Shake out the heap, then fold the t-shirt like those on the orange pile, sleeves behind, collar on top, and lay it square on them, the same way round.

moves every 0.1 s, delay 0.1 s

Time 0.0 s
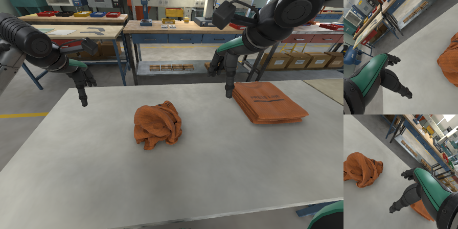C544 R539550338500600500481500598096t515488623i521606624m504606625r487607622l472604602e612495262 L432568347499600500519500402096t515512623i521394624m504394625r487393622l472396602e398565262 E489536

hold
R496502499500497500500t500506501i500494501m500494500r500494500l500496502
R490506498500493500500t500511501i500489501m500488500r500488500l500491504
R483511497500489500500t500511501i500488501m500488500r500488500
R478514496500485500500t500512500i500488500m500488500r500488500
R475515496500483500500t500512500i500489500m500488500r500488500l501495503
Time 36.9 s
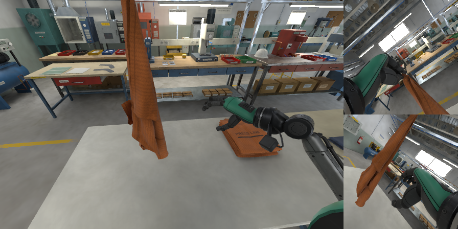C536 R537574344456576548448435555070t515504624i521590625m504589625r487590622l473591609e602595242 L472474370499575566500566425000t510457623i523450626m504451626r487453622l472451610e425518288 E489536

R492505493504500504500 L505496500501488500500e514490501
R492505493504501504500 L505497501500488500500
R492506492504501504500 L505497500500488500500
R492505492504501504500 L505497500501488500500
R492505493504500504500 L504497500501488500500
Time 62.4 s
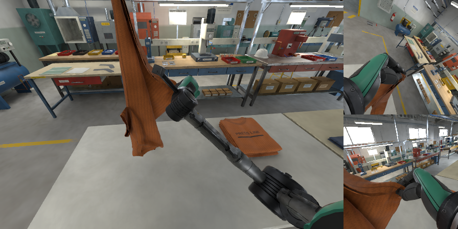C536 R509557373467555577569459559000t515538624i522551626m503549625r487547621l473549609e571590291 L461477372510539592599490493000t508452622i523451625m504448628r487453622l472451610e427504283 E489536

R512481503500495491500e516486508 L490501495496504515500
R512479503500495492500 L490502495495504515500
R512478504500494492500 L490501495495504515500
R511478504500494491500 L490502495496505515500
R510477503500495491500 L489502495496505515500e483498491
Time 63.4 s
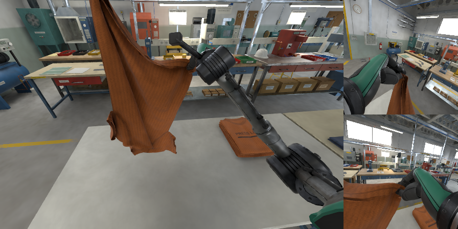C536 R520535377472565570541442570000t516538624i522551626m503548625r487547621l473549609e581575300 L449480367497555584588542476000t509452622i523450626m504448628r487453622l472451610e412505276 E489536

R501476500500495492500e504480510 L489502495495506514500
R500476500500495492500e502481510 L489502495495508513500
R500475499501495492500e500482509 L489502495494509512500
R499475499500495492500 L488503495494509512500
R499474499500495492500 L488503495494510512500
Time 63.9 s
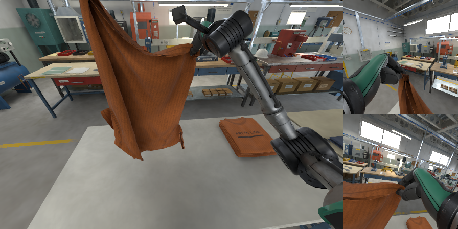C536 R521522377476569568525437573000t516538624i522551626m503548625r487547621l473549609e581565305 L443482365493562578571558460000t509452622i523450626m504448628r487453622l472451610e403506270 E489536

R499474500500494492500 L488503495494510511500e483502485
R500474500500494492500 L489503495494510511500
R500473500500495492500 L489503495494510512500
R500473499500495492500 L489504495493509512500
R499472499500495492500 L488504495493509511500
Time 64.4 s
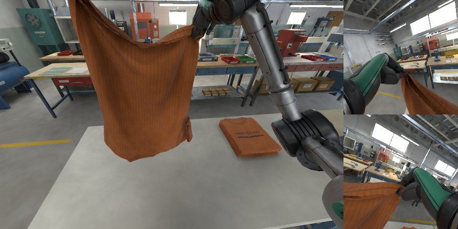C536 R520508377481573565508435575000t516538624i522551626m503548625r487547621l473549609e579554309 L437485362492569572549566442000t509452622i523450626m504448628r487453622l472451610e395508263 E489536

R499472500500495492500 L488504495494510511500
R499471500501495492500 L488504495494510511500
R500471499501494492500 L488504495494510512500
R500473499500495492500 L490504496494509511500
R500479499500496494500 L492503497495507508500
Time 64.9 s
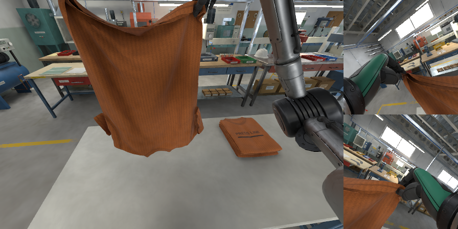C536 R520493377486576564490435575000t516538624i522551626m503548625r487547621l473549609e575542312 L431487360489575565523566428000t509452622i523450626m504447628r487453622l472451610e390511257 E489536

R500486500500498497500 L495502498497504505500
R501493500500499499500
hold
R501500500501500500500
hold
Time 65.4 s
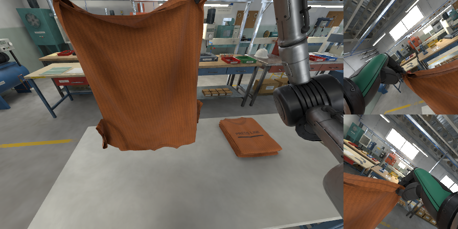C536 R520488377488577563485436575000t516538624i522551626m503548625r487547621l473549609e574538313 L429488359488577563515564425000t509452621i523450626m504447628r487453622l472451610e389511256 E489536

hold
hold
hold
hold
hold
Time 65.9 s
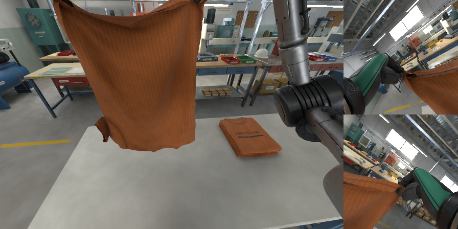C536 R520489377488576563485435575000t516538624i522551626m503548625r487547621l473549609e575539313 L429488359488577563515564425000t509452621i523450626m504447628r487453622l472451610e389511256 E489536

hold
hold
hold
hold
hold
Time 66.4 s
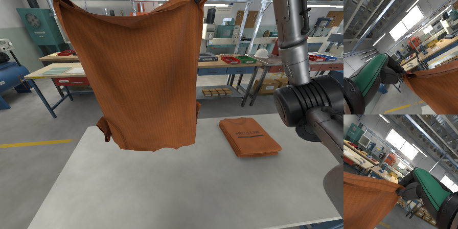C536 R520489377488576563485435575000t516538624i522551626m503548625r487547621l473549609e574539313 L429488359488577563515564425000t509452621i523450626m504447628r487453622l472451610e389511256 E489536

hold
hold
hold
hold
hold
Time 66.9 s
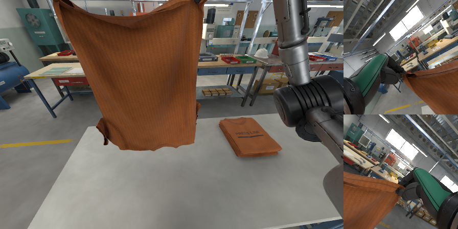C536 R520489377488576563485435575000t516538624i522551626m503548625r487547621l473549609e574539313 L429488359488577563515564425000t509452621i523450626m504447628r487453622l472451610e389511256 E489536

hold
hold
hold
hold
hold
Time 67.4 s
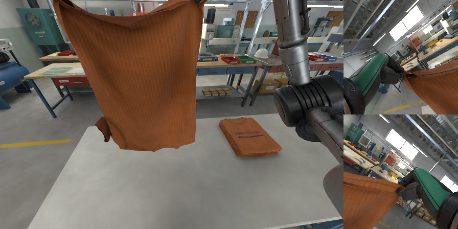C536 R520489377488576563485435575000t516538624i522551626m503548625r487547621l473549609e574539313 L429488359488577563515564425000t509452621i523450626m504447628r487453622l472451610e389511256 E489536

hold
hold
hold
hold
hold
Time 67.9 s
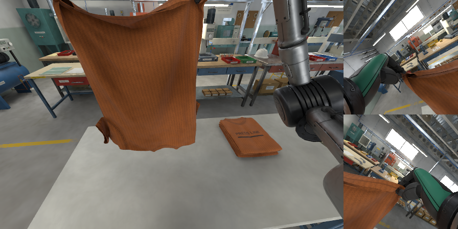C536 R520489377488576563485435575000t516538624i522551626m503548625r487547621l473549609e574539313 L429488359488577563515564425000t509452621i523450626m504447628r487453622l472451610e389511256 E489536

hold
hold
hold
hold
hold
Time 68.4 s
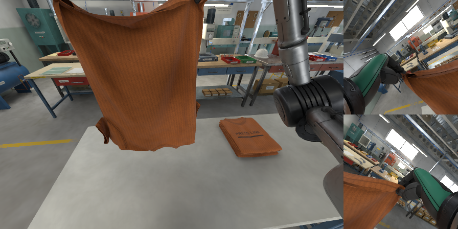C536 R520489377488576563485435575000t516538624i522551626m503548625r487547621l473549609e574539313 L429488359488577563515564425000t509452621i523450626m504447628r487453622l472451610e389511256 E489536

hold
hold
hold
hold
hold
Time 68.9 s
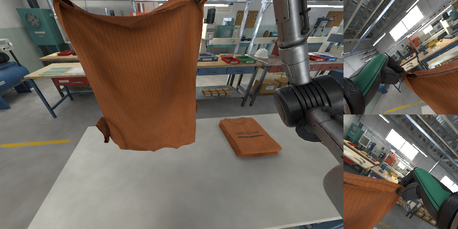C536 R520489377488576563485435575000t516538624i522551626m503548625r487547621l473549609e574539313 L429488359488577563515564425000t509452621i523450626m504447628r487453622l472451610e389511256 E489536

R501499500500503500500 L499500499
R502499500500506500500 L497500499
R502500500499509500500 L496500498
R502500500499510500500 L495499498
R503499500500511500500 L495499499
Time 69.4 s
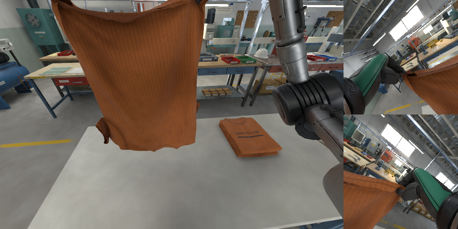C536 R522489377495577564494436577000t516538624i522551626m503548625r487547621l473549609e573537313 L427489359488577563515564425000t509452621i523450626m504447628r487453622l472451610e388512256 E489536

R503499500500512500500 L494499499
R504500501500512500500 L495499498500501501500
R503499501500511499500 L495500498
R502499500500509499500 L497500499e498498495
R502499500500507500500 L498499499
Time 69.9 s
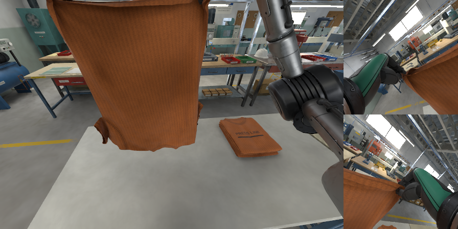C536 R524489378508577564509436576000t516538624i522551626m503548625r487547621l473549609e570533314 L425489358488577563514564425000t509452621i523450626m504447628r487453622l472451610e387512254 E489536

L498499499
hold
hold
hold
R500500499
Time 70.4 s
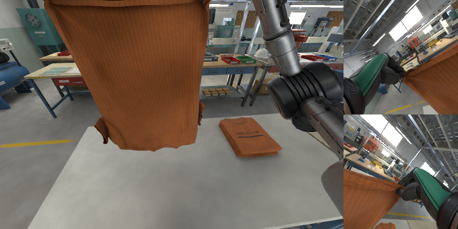C536 R524489378510577563512436576000t516538624i522551626m503548625r487547621l473549609e569533314 L424489358488577563514564425000t509452621i523450626m504447628r487453622l472451610e387512253 E489536

hold
hold
hold
hold
hold
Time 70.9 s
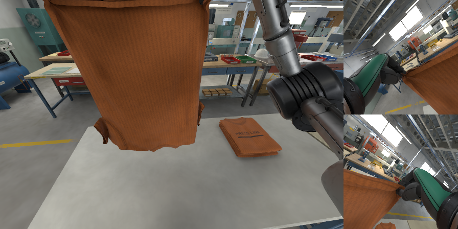C536 R524489378510577563512436576000t516538624i522551626m503548625r487547621l473549609e569533314 L424489358488577563514564425000t509452621i523450626m504447628r487453622l472451610e387512254 E489536

hold
R500499500
hold
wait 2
R501499500
R497483513503500500500 L498483513503500500500
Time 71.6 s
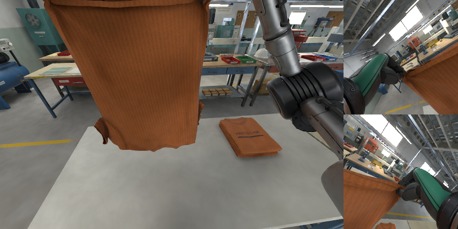C536 R524489378510577563512436576000t516538624i522551626m503548625r487547621l473549609e569533314 L424489358488577563514564425000t509452621i523450626m504447628r487453622l472451610e387512253 E489536

R491454538508500499500e479467499 L494454538508499501500
R488441548510500498500e471457496 L493441549510499501500
R492454535509500499500 L494454536509500502500
R498485509505500500500 L498485510504500501500
R505526476497500501500 L504526476497500499500
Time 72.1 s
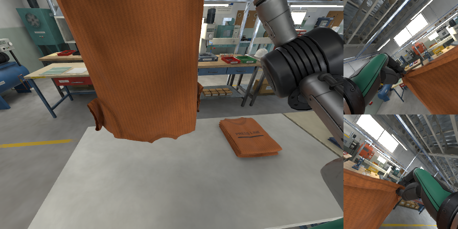C537 R521470393511569571511428568000t516538624i522551626m503548625r487547621l473549609e559519312 L421469374486569571513572432000t509452621i523450626m504447628r487453622l472451610e398505263 E489536

R510558453491500502500 L509558452491500498500
R512569445488500502500e534546501 L510569445488500498500e466524466
R510555455489500501500 L509555455489500498500
R507532473492500500500 L506532473492500499500
R499486509500500499500 L499487508500500500500
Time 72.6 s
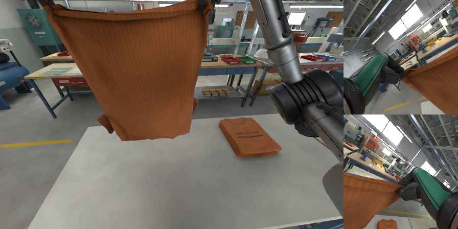C536 R525496373509579561512439578000t516538624i522551626m503548625r487547621l473549609e573538314 L426496353488579560516561422000t509452621i523450626m504447628r487453622l472451610e384515251 E489536

R491442542508500499500 L492443542509500502500
R487422557513500498500 L489422558513500503500e536471534
R489438548512500498500 L491439548511500502500
R494465528508500499500 L495465527507500501500
R501508493501500500500 L501508493500500500500
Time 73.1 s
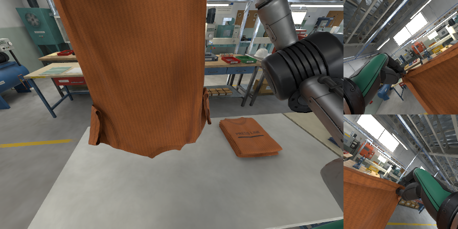C537 R521469393512569571511428569000t516538624i522551626m503548625r487547621l473549609e559519312 L422469373487570571514572432000t509452621i523450626m504447628r487453622l472451610e398505263 E489536

R508547462493500502500e527534505 L507546462493500499500
R512570447488500502500e537547503 L510569447489500498500
R511563451488500501500e530540500 L509563451489500498500
R508544465491500501500e518525497 L507545465491500499500
R503514488496500500500 L503515488
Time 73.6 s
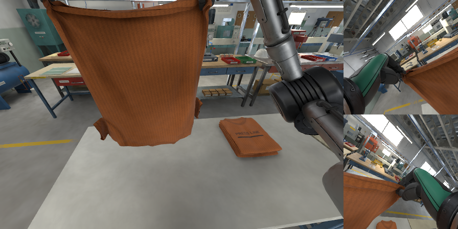C536 R525496373509579561512439578000t516539624i522551626m503548625r487547621l473549609e573537314 L426496353488579561515562423000t509452621i523450626m504447628r487453622l472451610e384515251 E489536

R498481513502500499500 L498482513501500500500
R496471522504500499500 L496472522505500501500
R497483514 L497483514
R498495503501500500500
hold
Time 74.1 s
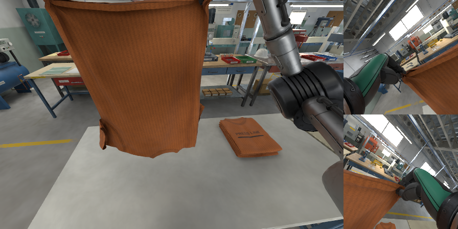C537 R524489378510577563512436576000t516539624i522552626m503548625r487547621l473549609e570533313 L425489358488577563515564425000t509452621i523450626m504447628r487453622l472451610e387513254 E489536

hold
hold
hold
hold
hold
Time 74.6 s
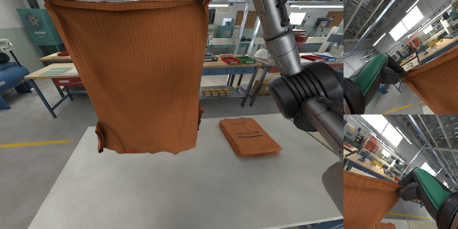C536 R524489378510577563512436576000t516539624i522552626m503548625r487547621l473549609e569533314 L425489358488577563515564425000t509452621i523450626m504447628r487453622l472451610e387513254 E489536

hold
hold
hold
hold
hold
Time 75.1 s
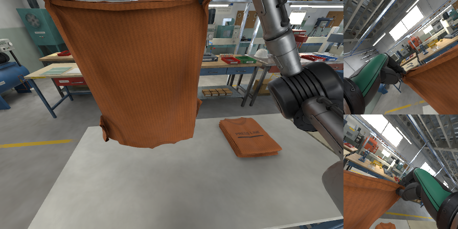C536 R524489378510577563512436576000t516539624i522552626m503548625r487547621l473549609e569533314 L425489358488577563515564425000t509452621i523450626m504447628r487453622l472451610e387513255 E489536

hold
hold
hold
hold
hold
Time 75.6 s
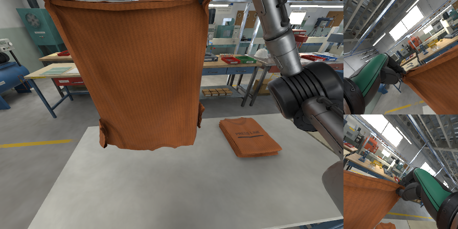C536 R524489378510577563512436576000t516539624i522552626m503548625r487547621l473549609e570533314 L425489358488577563515564425000t509452621i523450626m504447628r487453622l472451610e387513254 E489536

hold
hold
hold
hold
hold
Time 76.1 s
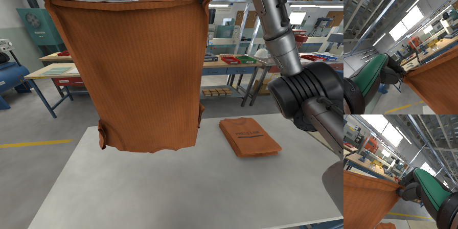C536 R524489378510577563512436576000t516539624i522552626m503548625r487547621l473549609e570533314 L425489358488577563515564425000t509452621i523450626m504447628r487453622l472451610e387513254 E489536

hold
hold
hold
hold
hold
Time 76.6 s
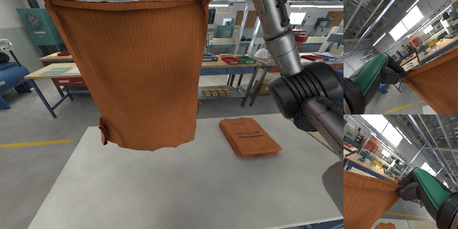C536 R524489378510577563512436576000t516539624i522552626m503548625r487547621l473549609e570533314 L425489358488577563515564425000t509452621i523450626m504447628r487453622l472451610e387513254 E489536

hold
hold
hold
hold
hold
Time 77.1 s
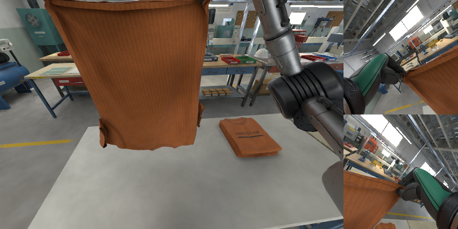C536 R524489378510577563512436576000t516539624i522552626m503548625r487547621l473549609e570533314 L425489358488577563515564425000t509452621i523450626m504447628r487453622l472451610e387513254 E489536

hold
hold
hold
hold
hold
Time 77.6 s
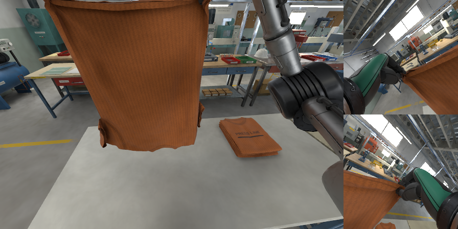C536 R524489378510577563512436576000t516539624i522552626m503548625r487547621l473549609e570533314 L425489358488577563515564425000t509452621i523450626m504447628r487453622l472451610e387513254 E489536

hold
hold
hold
Ri496472485
hold
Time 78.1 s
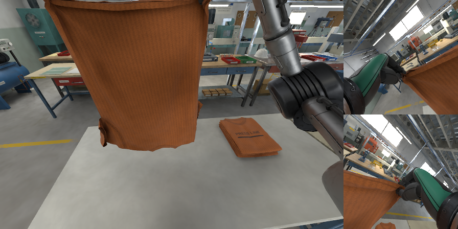C536 R524489378510577563512436576000t516539624i522552626m503548625r487547621l473549609e570533314 L425489358488577563515564425000t509452621i523450626m504447628r487453622l472451610e387513254 E489536

hold
hold
hold
hold
hold
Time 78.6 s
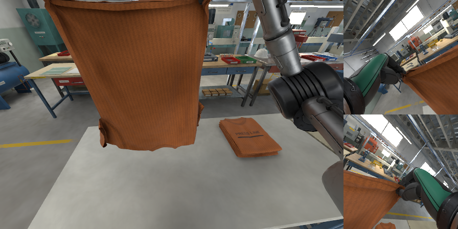C536 R524489378510577563512436576000t516539624i522552626m503548625r487547621l473549609e570533314 L425489358488577563515564425000t509452621i523450626m504447628r487453622l472451610e387513254 E489536

hold
hold
hold
hold
hold
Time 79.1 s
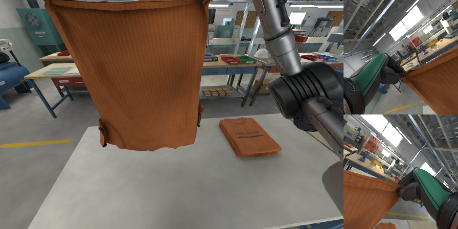C536 R524489378510577563512436576000t516539624i522552626m503548625r487547621l473549609e570533314 L425489358488577563515564425000t509452621i523450626m504447628r487453622l472451610e387513254 E489536

hold
hold
hold
hold
hold
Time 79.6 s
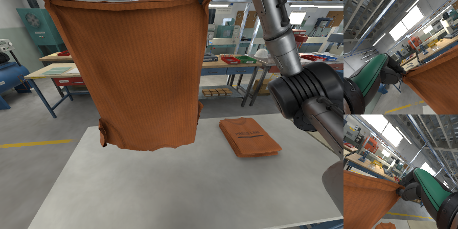C536 R524489378510577563512436576000t516539624i522552626m503548625r487547621l473549609e570533314 L425489358488577563515564425000t509452621i523450626m504447628r487453622l472451610e387513254 E489536

hold
hold
hold
hold
hold
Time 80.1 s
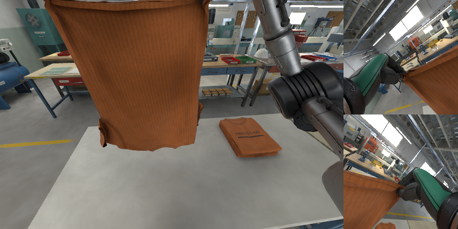C536 R524489378510577563512436576000t516539624i522552626m503548625r487547621l473549609e570533314 L425489358488577563515564425000t509452621i523450626m504447628r487453622l472451610e387513254 E489536

hold
hold
hold
hold
hold
B499498501
